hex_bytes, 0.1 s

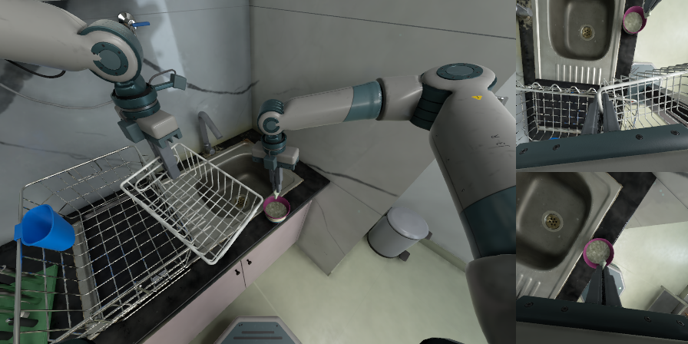R 65 495 402, 11 99 -5, 90 -13 -43, 3. L -213 335 322, 1 100 0, 82 0 -57, 5. Base. Head 0 46. Camera 1530, 0 72 69, 100 0 0

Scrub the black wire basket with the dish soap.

7F67F98AF800800800FFF800800800800800800FFF800800800800800
